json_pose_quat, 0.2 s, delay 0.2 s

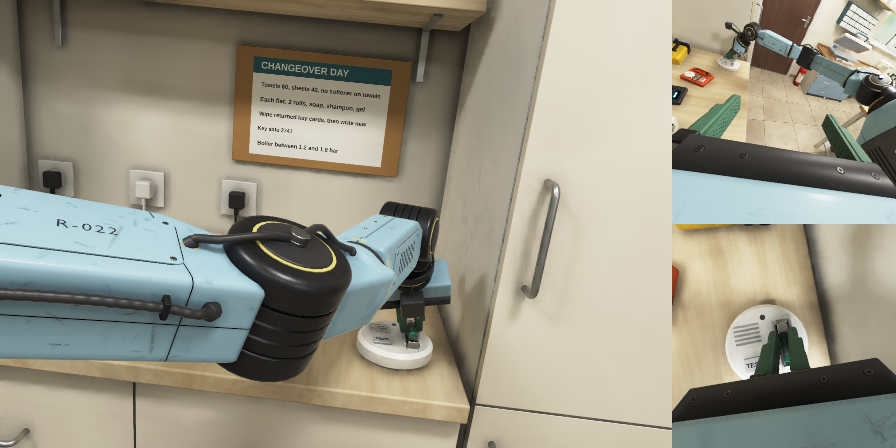R 552 -672 53, 50 -18 -85, 1 -98 21, 13. L 423 -43 343, -27 -91 -31, -96 23 16, 110. Camera -154 -565 390, 97 4 -26, 6 -99 10
{"right": {"position": [0.552, -0.672, 0.053], "rotation": [0.102, 0.961, 0.031, 0.255], "gripper": 0.013}, "left": {"position": [0.423, -0.043, 0.343], "rotation": [0.499, 0.539, -0.605, 0.308], "gripper": 0.110}}

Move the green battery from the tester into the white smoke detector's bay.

{"right": {"position": [0.553, -0.672, 0.052], "rotation": [0.102, 0.962, 0.031, 0.252], "gripper": 0.000}, "left": {"position": [0.424, -0.044, 0.343]}}
